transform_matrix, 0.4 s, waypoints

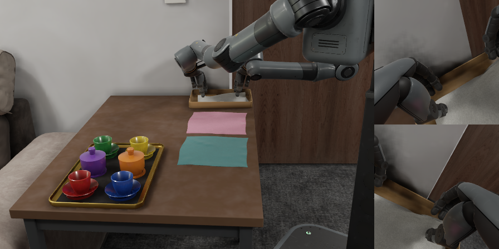R 517 -171 35, 21 5 -98, 50 -86 7, 28, tips 17 25 124, 25 69 125, 6 70 125, -13 40 67. L 643 -93 33, -14 -17 -98, -51 86 -7, 26, tips 17 -26 123, 25 -68 124, 6 -68 124, -13 -40 67. Base. Camera -337 1290 584, 57 -73 -38, -80 -60 -4
right matrix: 0.838 0.502 0.213 0.517 0.504 -0.862 0.049 -0.171 0.208 0.067 -0.976 0.035; gripper: 0.028; thumb: 0.017 0.025 0.124; index: 0.025 0.069 0.125; middle: 0.006 0.070 0.125; ring: -0.013 0.040 0.067
left matrix: -0.847 -0.512 -0.142 0.643 -0.489 0.856 -0.169 -0.093 0.208 -0.073 -0.975 0.033; gripper: 0.026; thumb: 0.017 -0.026 0.123; index: 0.025 -0.068 0.124; middle: 0.006 -0.068 0.124; ring: -0.013 -0.040 0.067
base: 0.000 0.000 0.000

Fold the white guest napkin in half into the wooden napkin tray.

right matrix: 0.839 0.504 0.207 0.514 0.506 -0.861 0.049 -0.168 0.203 0.064 -0.977 0.054; gripper: 0.026; thumb: 0.017 0.025 0.123; index: 0.025 0.068 0.125; middle: 0.006 0.069 0.125
left matrix: -0.850 -0.511 -0.131 0.642 -0.491 0.857 -0.160 -0.089 0.194 -0.071 -0.978 0.052; index: 0.026 -0.068 0.124; middle: 0.006 -0.069 0.124; ring: -0.013 -0.040 0.066
